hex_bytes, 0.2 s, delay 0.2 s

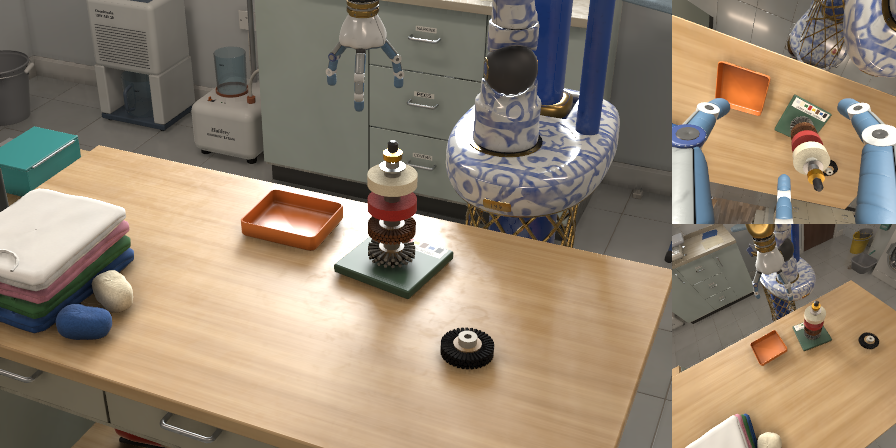R 38 790 1815, 0 100 0, 80 0 -60, 132, tips 0 -74 147, 64 37 147, -64 37 147. Base. Camera 1105, -1 52 86, 100 2 0

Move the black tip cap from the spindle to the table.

7959FC7F0809804C9B44A8008268017B77D67FF8497D67FF800800800
